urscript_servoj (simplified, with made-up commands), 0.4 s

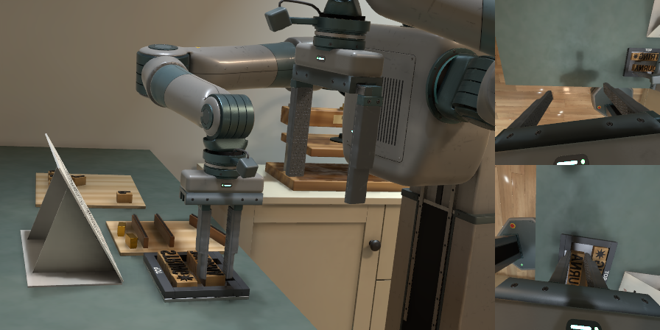R joints 86 0 -95 92 -94 85 12, 521 127 35, 0 -1 -100, 99 -17 0, 33. L joints 111 66 -92 107 -76 104 -137, 528 423 261, 0 0 -100, 0 -100 0, 128. Torso joints 684. Base. Camera 1073 1214 467, -47 -86 -20, -88 46 9
right: servoj([1.5022, 0.0082, -1.6602, 1.6124, -1.6448, 1.4870, 0.2107])
right: rq_move(189)
left: servoj([1.9416, 1.1491, -1.6033, 1.8636, -1.3349, 1.8136, -2.3995])
left: rq_move(0)
set_torso([0.684])
set_base([0.000, 0.000, 0.0000])

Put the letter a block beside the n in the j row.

right: servoj([1.5022, 0.0072, -1.6601, 1.6093, -1.6435, 1.4878, 0.2085])
right: rq_move(159)
set_base([0.000, 0.000, -0.0005])
